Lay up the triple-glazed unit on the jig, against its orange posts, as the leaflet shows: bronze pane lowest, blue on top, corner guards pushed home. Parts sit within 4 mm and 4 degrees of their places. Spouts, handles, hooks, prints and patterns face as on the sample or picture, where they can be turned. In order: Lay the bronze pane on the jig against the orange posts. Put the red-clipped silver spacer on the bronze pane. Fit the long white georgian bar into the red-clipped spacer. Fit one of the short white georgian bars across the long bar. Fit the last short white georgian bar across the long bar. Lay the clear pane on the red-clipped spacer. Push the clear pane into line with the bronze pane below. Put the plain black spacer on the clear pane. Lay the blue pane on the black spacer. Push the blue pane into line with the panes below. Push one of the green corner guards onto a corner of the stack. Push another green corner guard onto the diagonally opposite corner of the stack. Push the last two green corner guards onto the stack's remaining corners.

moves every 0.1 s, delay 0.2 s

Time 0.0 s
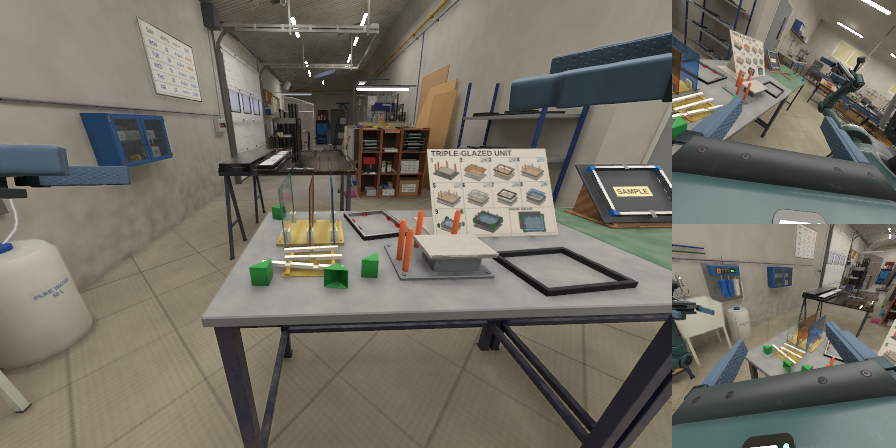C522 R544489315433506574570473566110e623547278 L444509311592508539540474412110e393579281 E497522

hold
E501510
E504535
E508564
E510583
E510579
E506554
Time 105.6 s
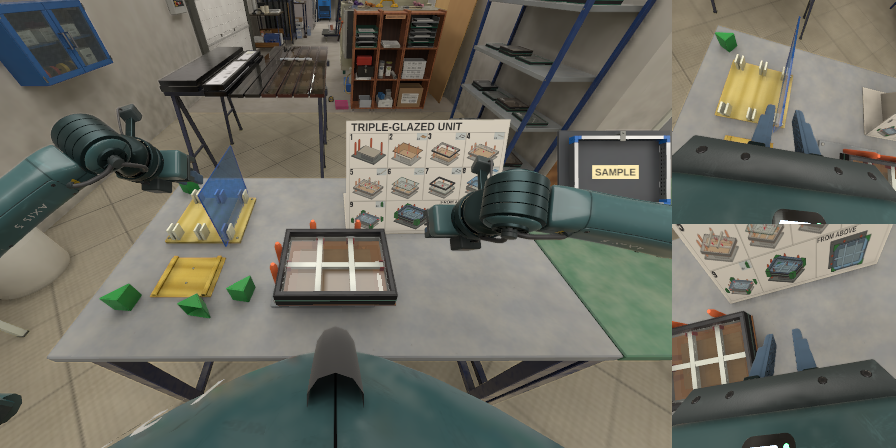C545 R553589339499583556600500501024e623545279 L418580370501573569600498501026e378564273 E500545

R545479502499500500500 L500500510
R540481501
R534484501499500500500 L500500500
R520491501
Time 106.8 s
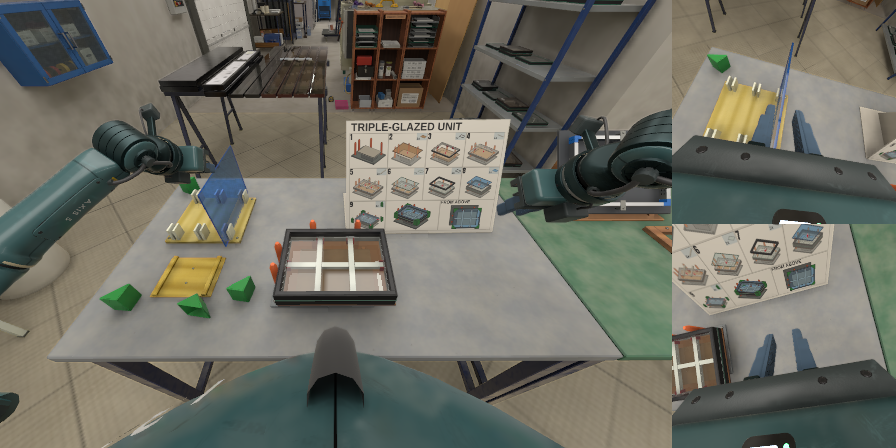C545 R582575340499584554600500502024e633539256 L418583383501566575600498501026e384568279 E500545

L500516501
L500515500
L500510500
hold
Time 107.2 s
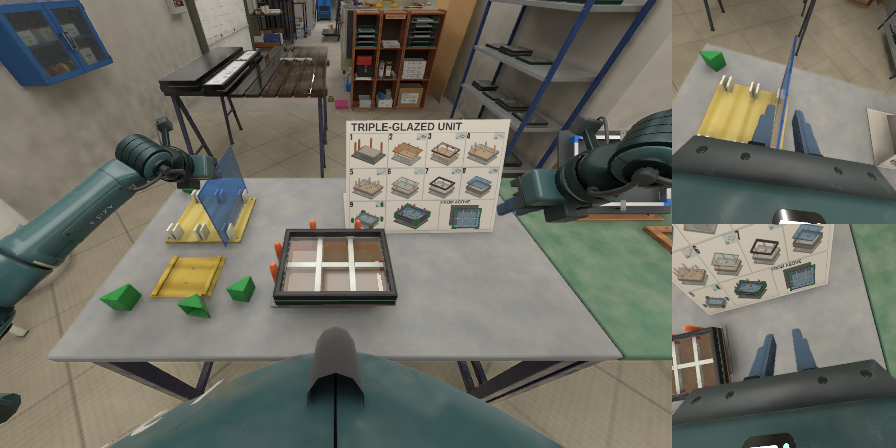C545 R582575340499584554600500502024e633539256 L418590387501566575600498500026e386570280 E500545

hold
hold
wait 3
L500500500500500500474
hold
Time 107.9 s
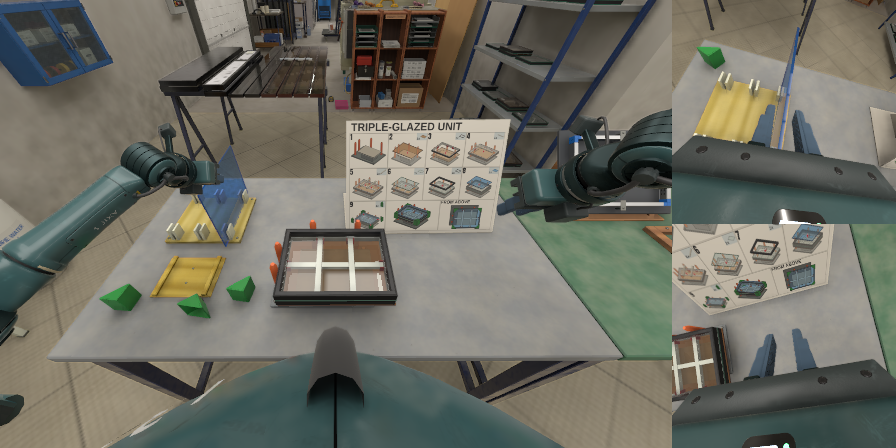C545 R582576340499584554600500502024e633539256 L418593387501566575600498500026e386571280 E500545

hold
hold
hold
hold
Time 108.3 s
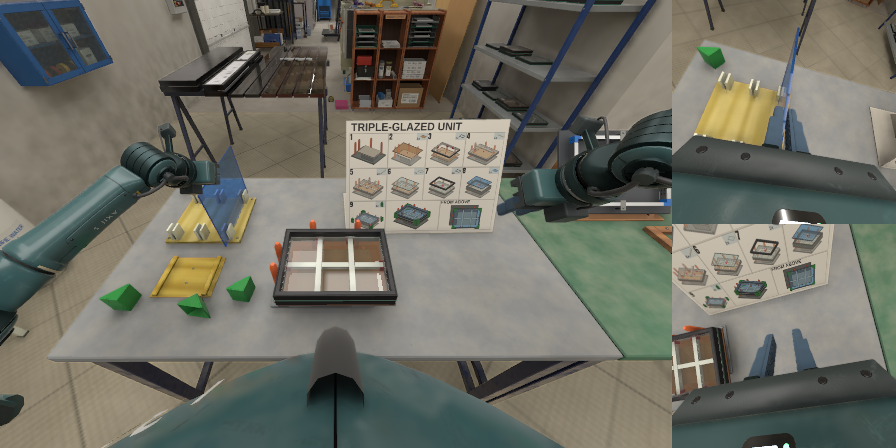C545 R582576340499584554600500502024e633539256 L418593387501566575600498500004e386571280 E500545

L500493500
L500479500
L501465500
L503459499502501501500
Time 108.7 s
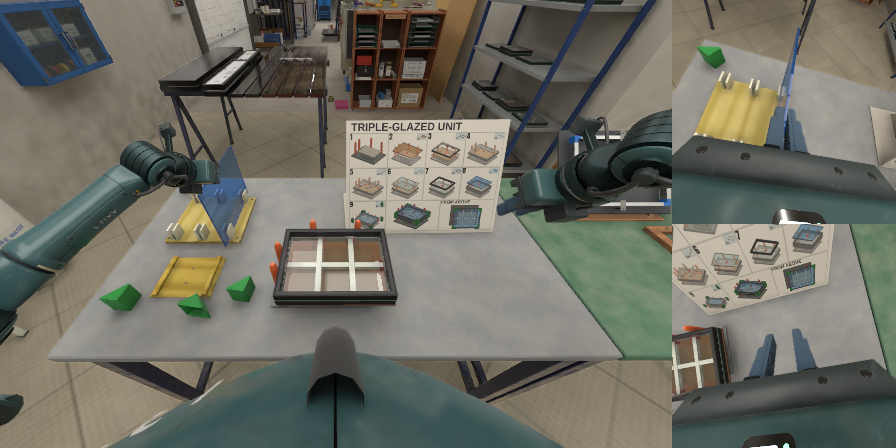C545 R582576340499584554600500502024e633539256 L418592387501567574600498501004e386571280 E500545

L509465496504506503500
L518473495507511505500
L524481493508515506500
L526484493508516507500
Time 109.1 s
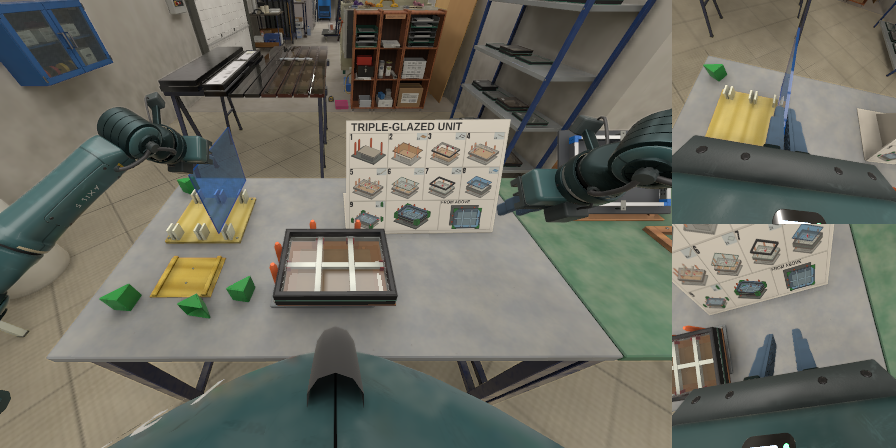C545 R582576340499584554600500502024e633539256 L421578386503565576600501495004e386566282 E500545

L525485492508515507500
L525486491509515507500
L525486490509515507500
L524487489509515507500
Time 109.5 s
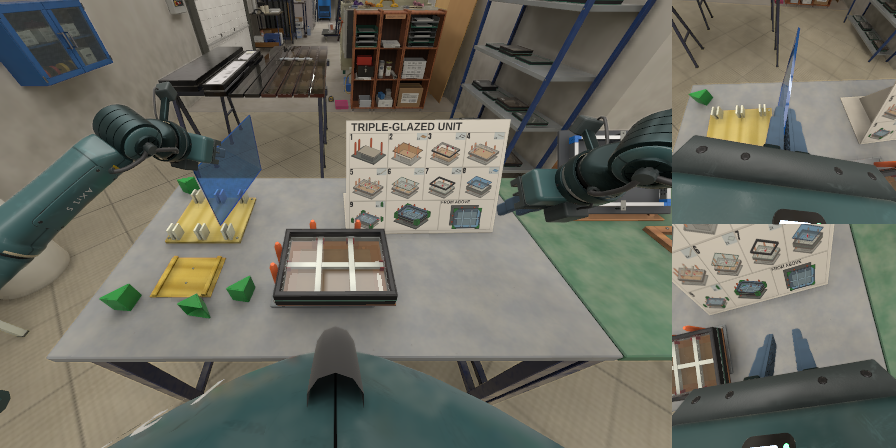C545 R582576340499584554600500502024e633539256 L432571383515558580596512474004e384565281 E500545

L524486488510515508500
L523488486510515508500
L522488485510514508500
L520490485510513508500
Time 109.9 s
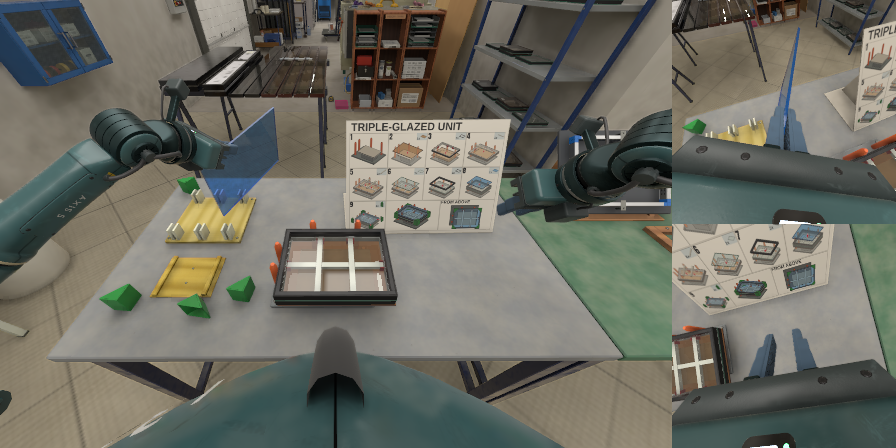C545 R582576340499584554600500502024e633539256 L442566378527550582585527455004e383564279 E500545

L520491484510514508500
L520493483510514508500
L519493482511513508500e493494492
L519495481512513509500
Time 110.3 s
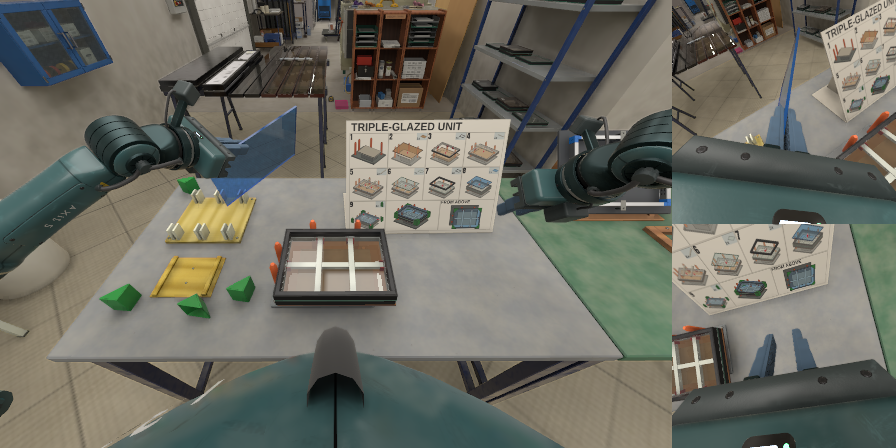C545 R582576340499584554600500502024e633539256 L451563372539543582571543444004e381563277 E500545

L517497480512512509500
L516499479511512509500
L516501479511512509500
L516502478511513509500
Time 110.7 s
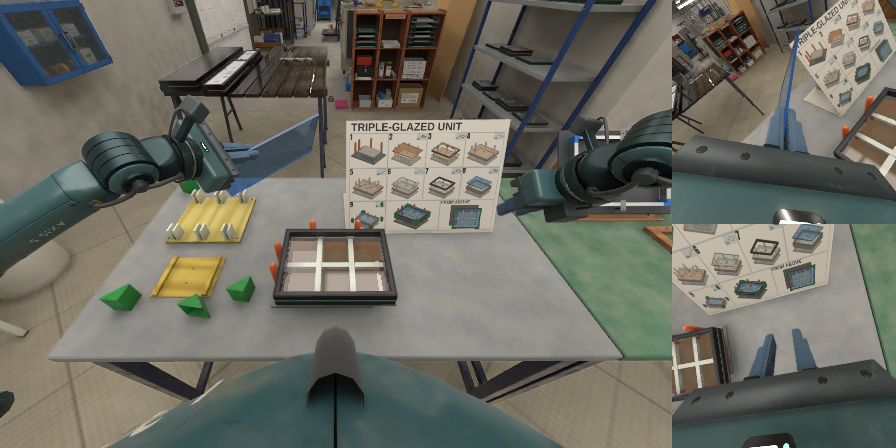C545 R582576340499584554600500502024e633539256 L458561364549536580553560440004e378562273 E500545

L515504477512512509500
L515506476512512509500
L515509475512512509500
L515511474512512509500
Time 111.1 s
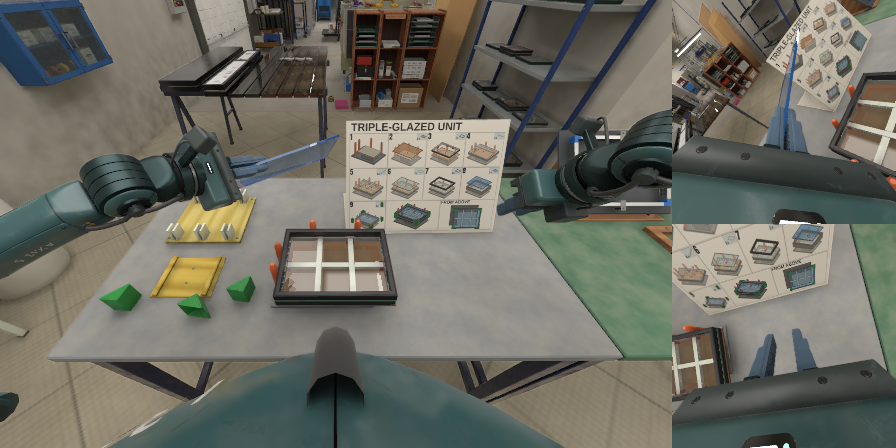C545 R582576340499584554600500502024e633539256 L465563355558531575533575443004e375560269 E500545

L515514472512512508500
L515515471512512508500
L516518469513512508500
L517520468513512507500
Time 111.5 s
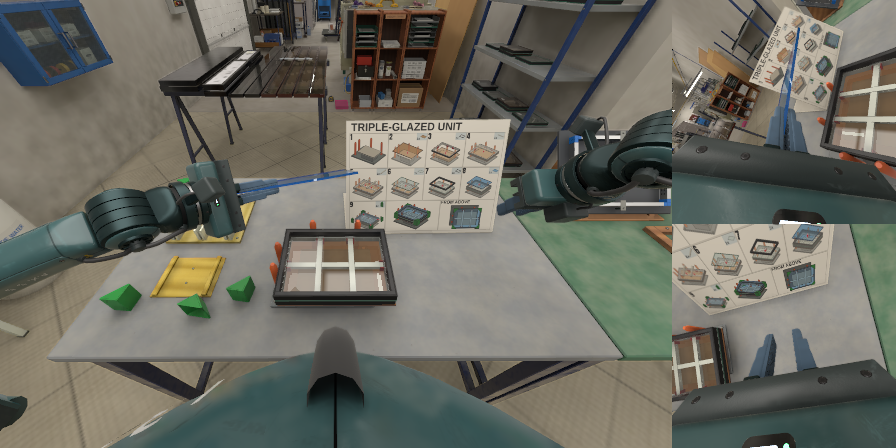C545 R582576340499584554600500502024e633539256 L471568343568528568513587452004e373560265 E500545

L518524466513512505500
L519525464514511504500e505528479
L521526464515508502500e511542472
L520524466514505499500e517549465
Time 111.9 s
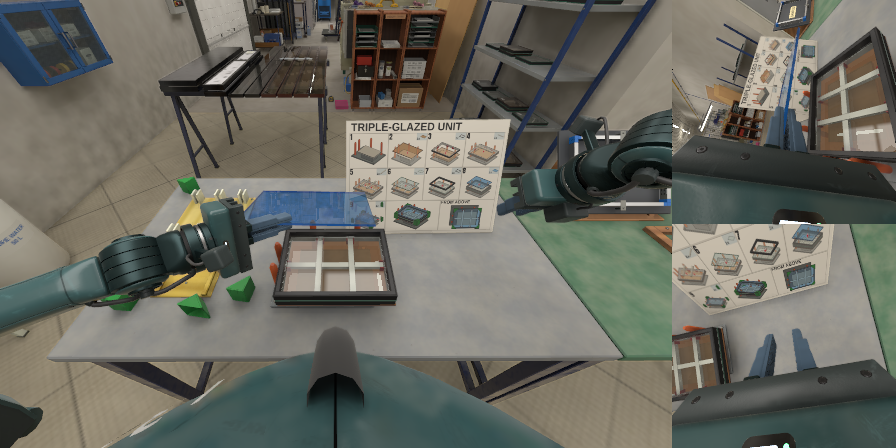C545 R582576340499584554600500502024e633539256 L479578330577523560496595468004e372563259 E500545

L519523468513502498500e524551457
L516521472512498497500e533552445
L514520476511494497500e541547437
L510524481509493497500e540534442
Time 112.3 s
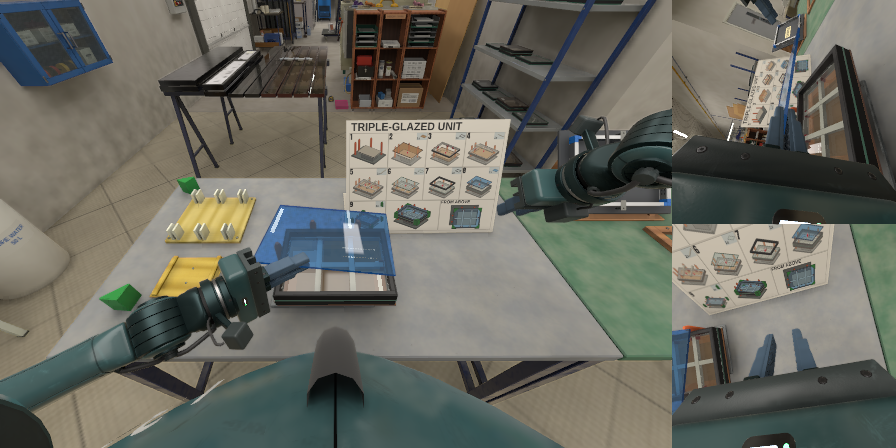C545 R582576340499584554600500502024e633539256 L488588315580512558495599487004e379582245 E500545

L507530487506495498500
L504530494503497499500
L502517498
hold
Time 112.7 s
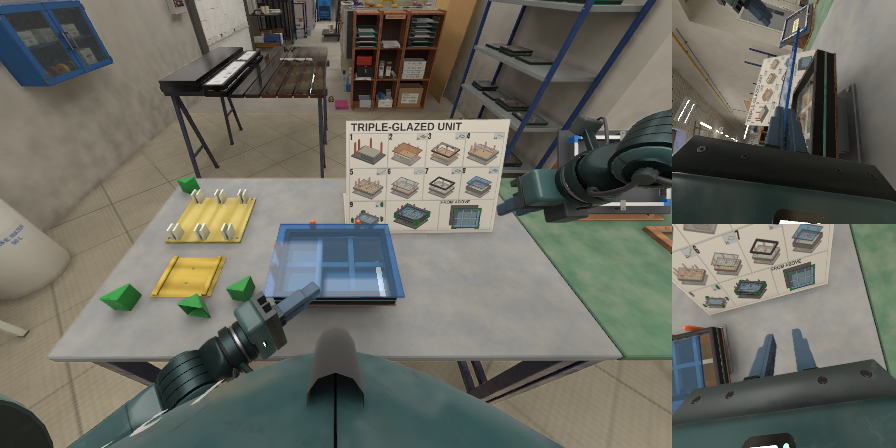C545 R582576340499584554600500502024e633539256 L491599309575503566499600498004e394597223 E500545

hold
hold
hold
hold
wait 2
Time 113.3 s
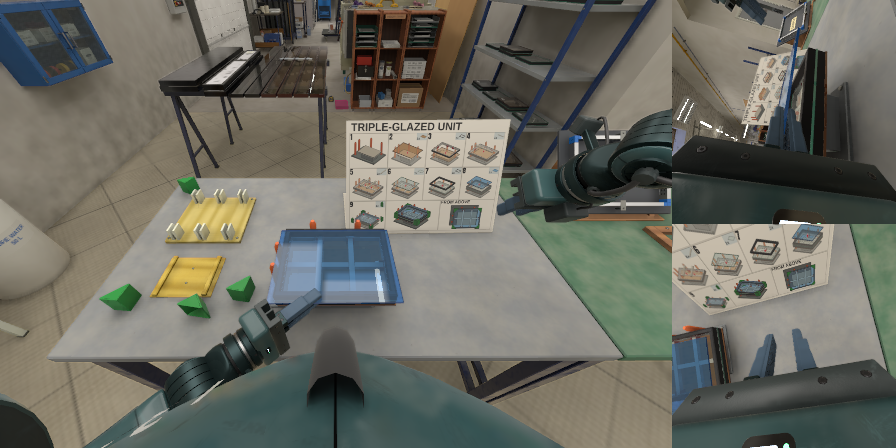C545 R582576340499584554600500502024e633539256 L492602308575503566498600497004e396598221 E500545

hold
hold
L500498499
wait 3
L501508501503501499500
L502516502504501499500
L500517502503501499500
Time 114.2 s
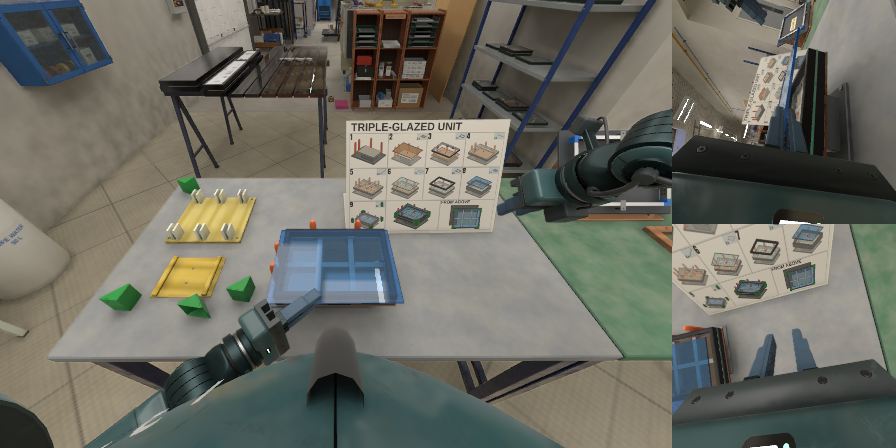C545 R582576340499584554600500502024e633539256 L492601308575503566498600497004e396597221 E500545

L498512501
hold
L499501500
hold
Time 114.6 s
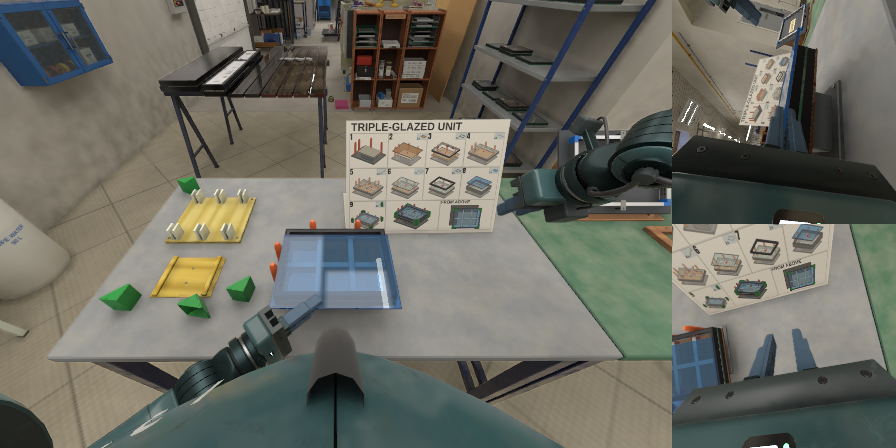C545 R582576340499584554600500502024e633539256 L492608309576501565499600500004e395598223 E500545

L500499500502500499500
hold
hold
L500499500500500500510
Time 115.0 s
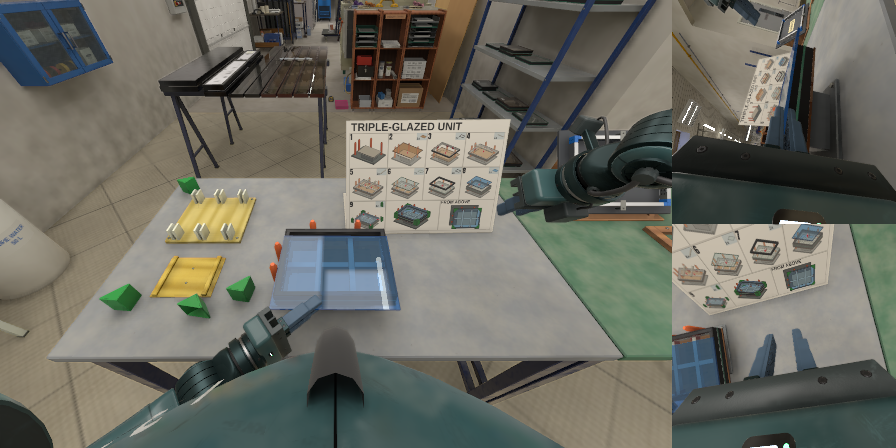C545 R582576340499584554600500502024e633539256 L491609309576500565499600501004e395597224 E500545

hold
hold
hold
L500501498
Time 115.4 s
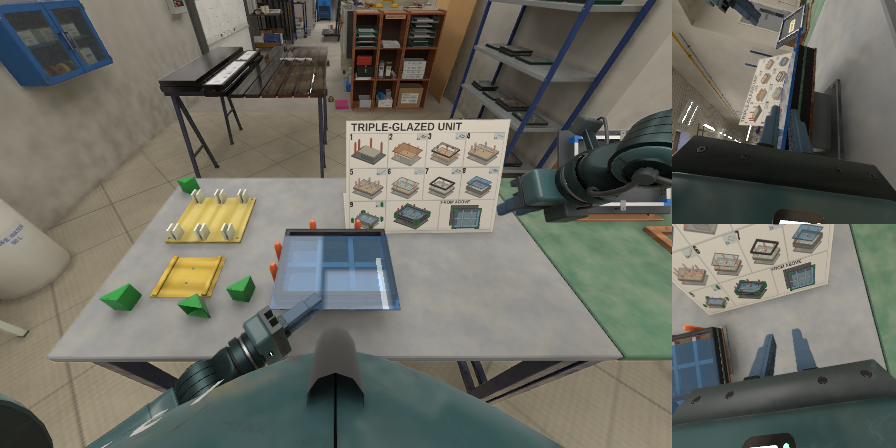C545 R582576340499584554600500502024e633539256 L491608309576501565499600500014e395597224 E500545

L504501491
L508500484e505501487
L510500481e506500485
L510500482e506501487
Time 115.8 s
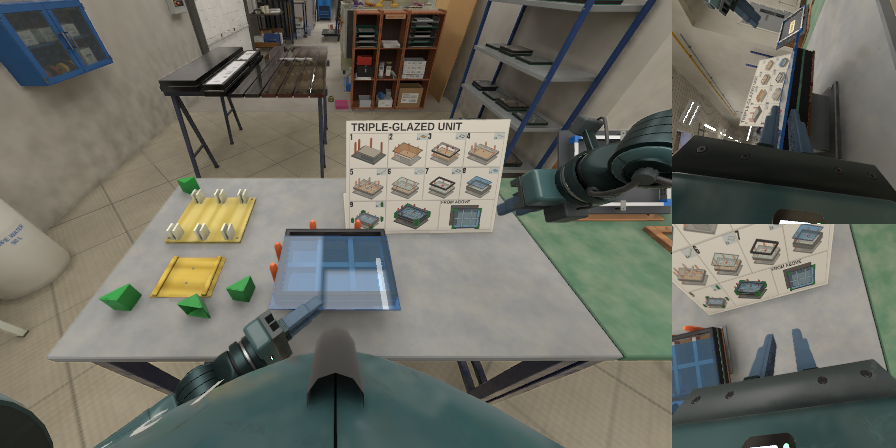C545 R582576340499584554600500502024e633539256 L493608306576500565499600501014e395597223 E500545

L514505489e511506493
L517509497e514511500
L512507506e511509507
L504503512e504505511
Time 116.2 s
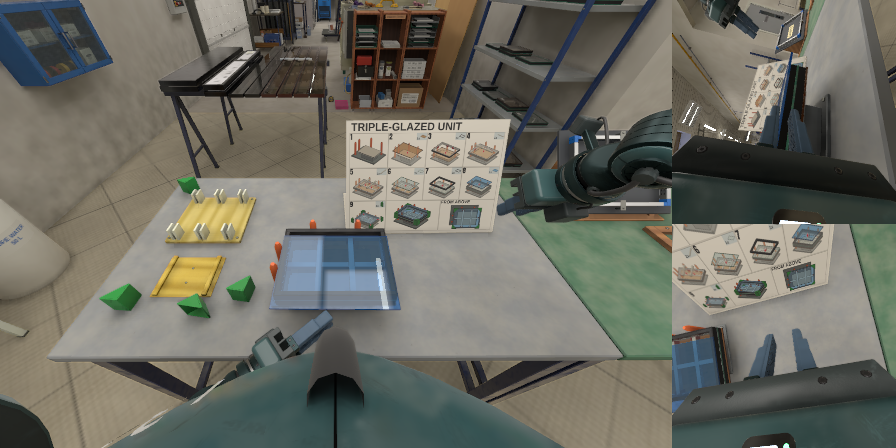C545 R582575340499584554600500502024e633539256 L498609301576500565499600501014e398598218 E500545

L499500514e499503514
L498499514
L499500513500500500500
L499500511
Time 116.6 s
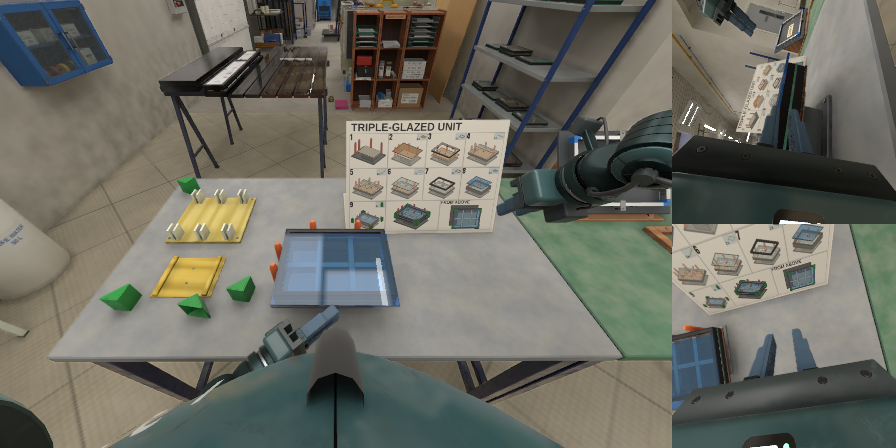C545 R582576340499584554600500502024e633539256 L500611305576500565499600501014e401601222 E500545

L499500508
L499500507
hold
hold
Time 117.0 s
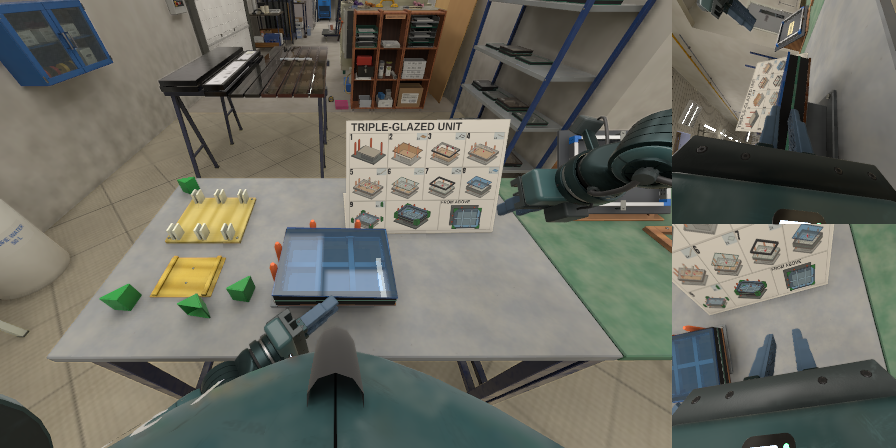C545 R582575340499584554600500502024e633539256 L499611309576500565499600501014e401602226 E500545

hold
L500498491
L501494482
L502482483
L501469492
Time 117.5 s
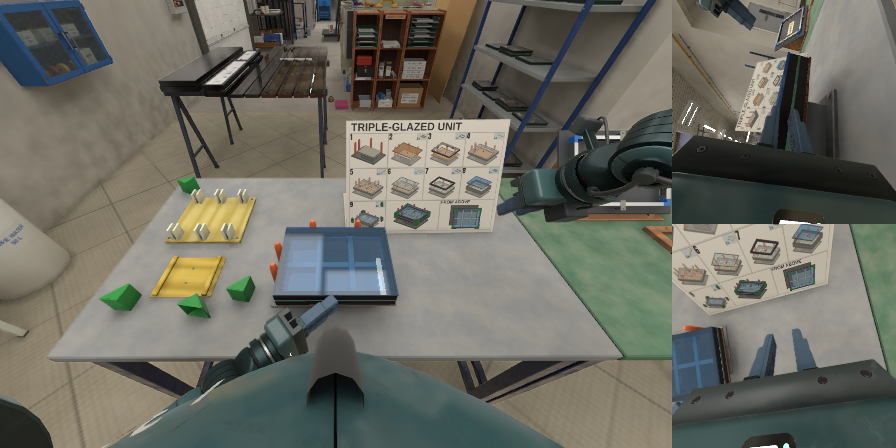C545 R582575340499584554600500502024e633539256 L499611308576500565499600501014e401602225 E500545

L500465498
L499469499
L500481499
L500493500
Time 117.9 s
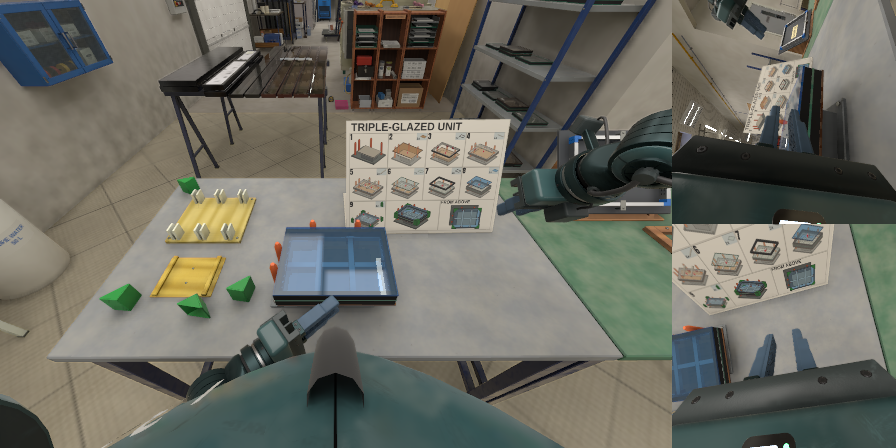C545 R582575340499584554600500502024e633539256 L500598304576500565499600501014e405602216 E500545

hold
hold
hold
hold
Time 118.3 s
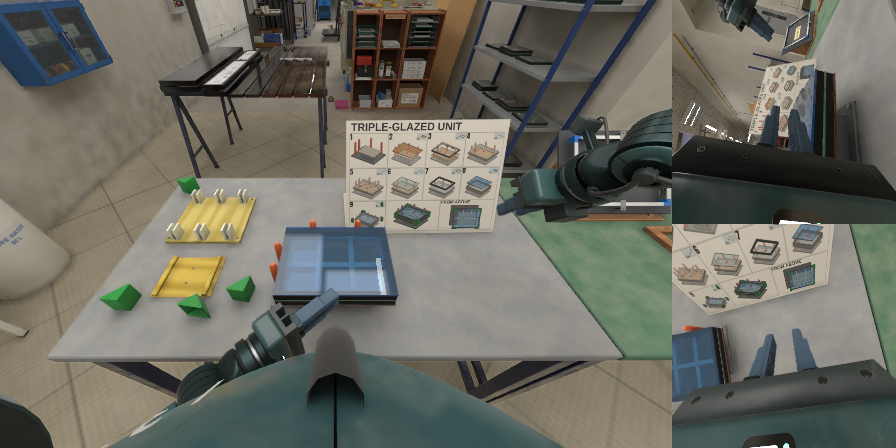C545 R582575340499584554600500502024e633539256 L500595304576500565499600501014e406603215 E500545

hold
L500501500
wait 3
B501502498
B502508492
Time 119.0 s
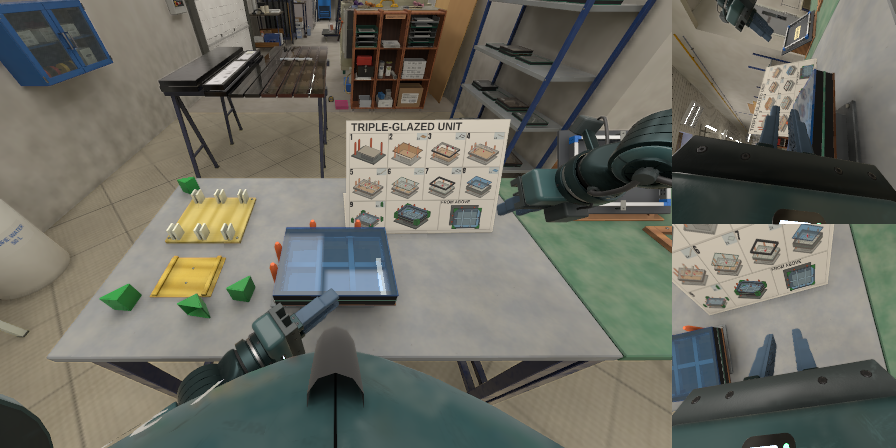C545 R582575340499584554600500502024e633539256 L500595304576500565499600501014e406602215 E500545

B503516484
B504523476
L499500500 B506528471
B507531468
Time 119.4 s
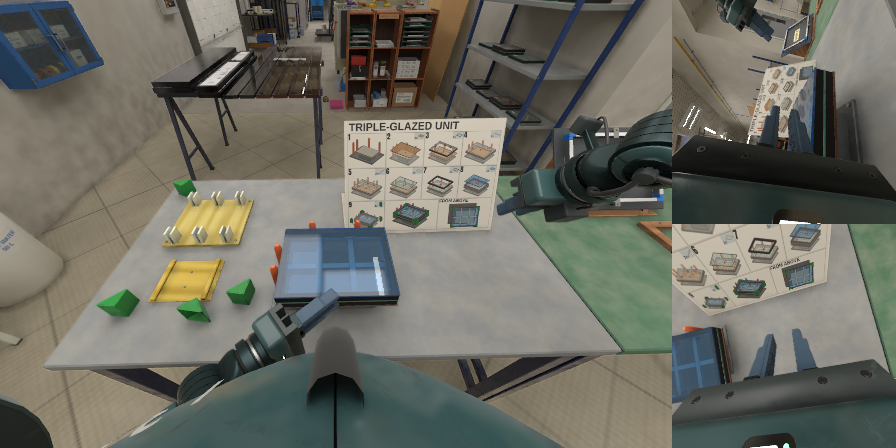C545 R582576340499584554600501502024e634539257 L500595304576500565499600501014e407602214 E500545

B507532467
B507530469
B506525474
B504518481
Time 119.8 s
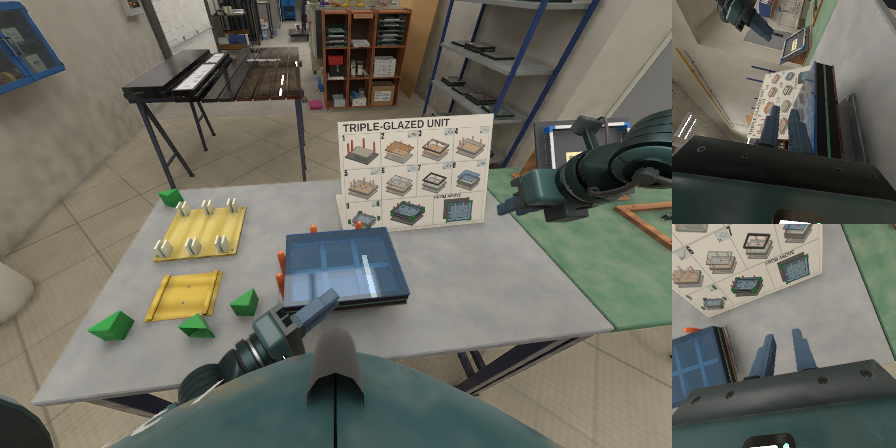C545 R582575340499584554600500502024e634539257 L500595304576500565499600501014e408603214 E500545

B502510490
B500504495
B500506493
B500514485
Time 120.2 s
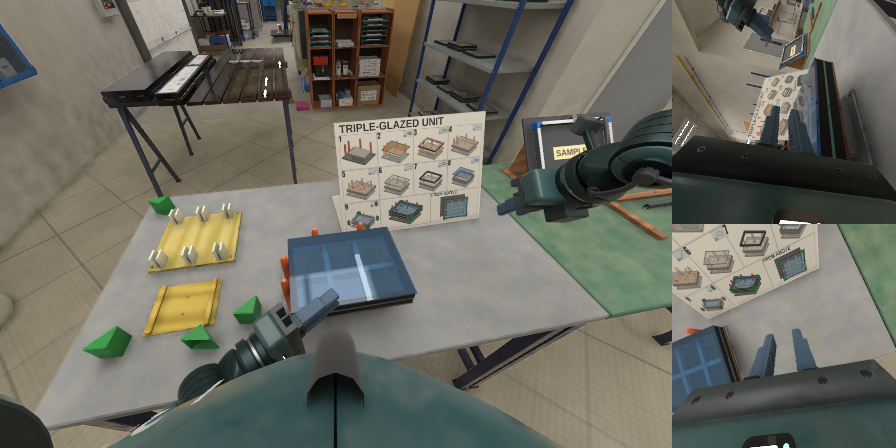C545 R582575340499584554600500502024e633539256 L500595304576500565500600501014e406602215 E500545

B501524477
B501530471
B502532468
B502532467
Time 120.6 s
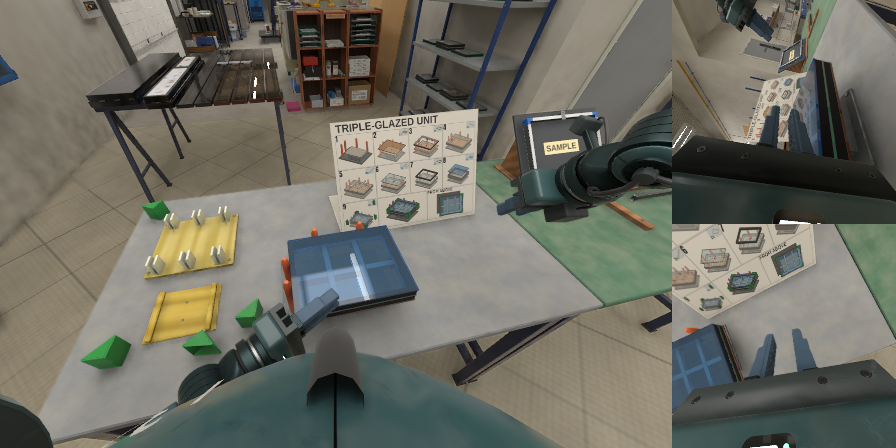C545 R582575340499584554600500502024e633539256 L500595304576500565499600501014e406603215 E500545

B502530469
B501526473
B500520480
B500512488
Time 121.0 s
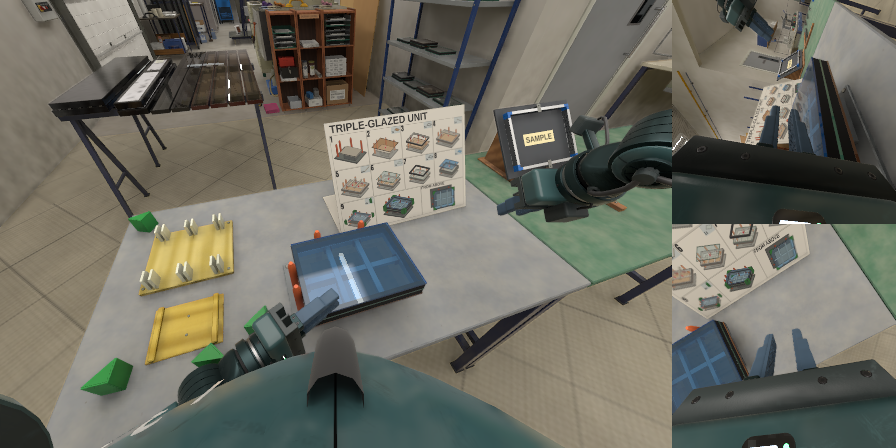C545 R582575340499584554600500502024e634539257 L500595304576500565499600501014e407603214 E500545

B500505495
B499506494
B498513487
B497522478
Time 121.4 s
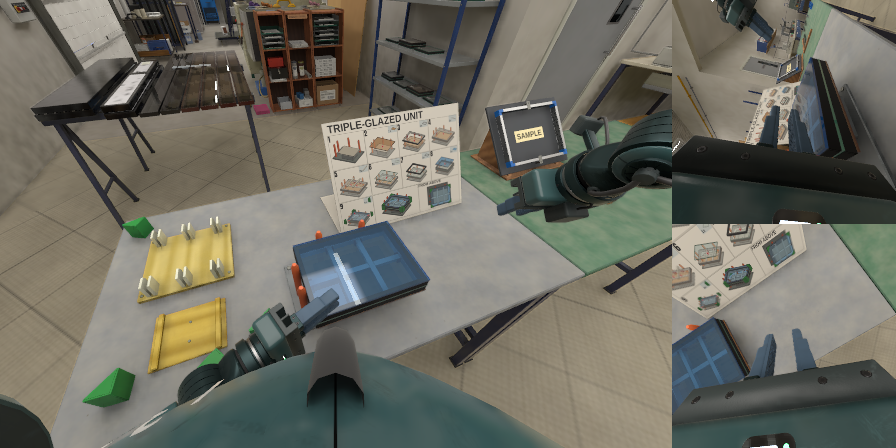C545 R582575340499584554600500502024e633539256 L500595304576500565499600501014e406602215 E500545

B497528472
B496532468
B496533467
B496531469
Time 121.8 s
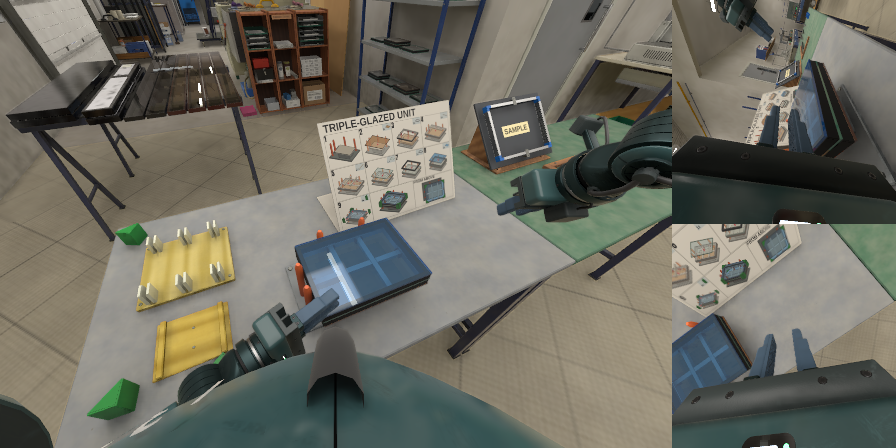C545 R582576340499584554600500502024e633539256 L500595304576500565499600501014e406603215 E500545

B497527472
B497521478
B498513486
hold
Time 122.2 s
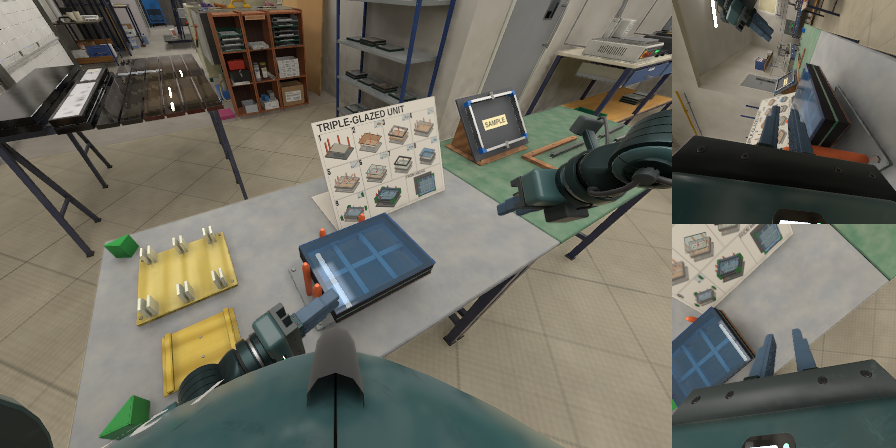C545 R582575340499584554600500502024e634539257 L500595304576500565500600501014e407603215 E500545

hold
L501498501 B500500500
L497485504499502503500
L492472509499504506500
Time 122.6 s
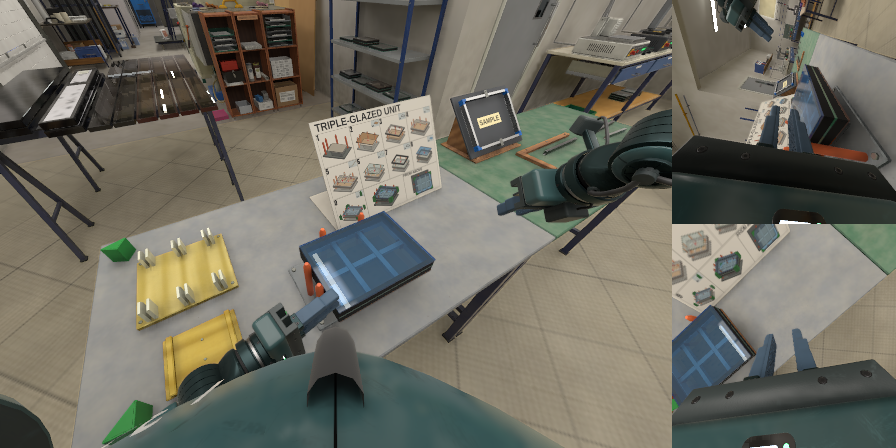C545 R582576340499584554600500502024e633539256 L500595304576500565499600501014e405602215 E500545

L486473522498505511500
L480481535497505515500
L472484541496502515500
L466483541495497514500
